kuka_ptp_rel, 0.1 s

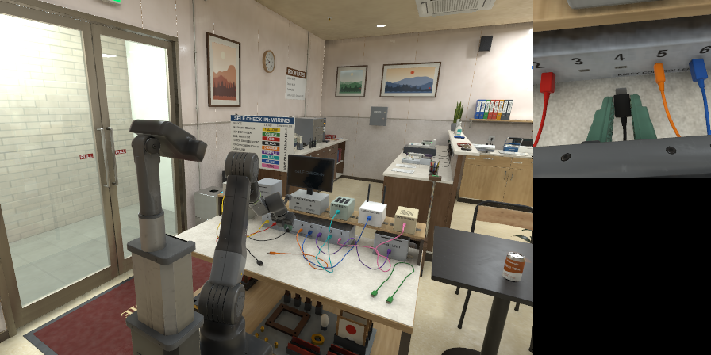R joints -17 33 91 -30 20 40, 680 86 62, 64 1 -77, 1 -100 0, 19. Torso joints 331. Base. Camera -555 -516 656, 83 50 -24, 51 -86 2

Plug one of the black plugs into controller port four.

GRIP(0.5)
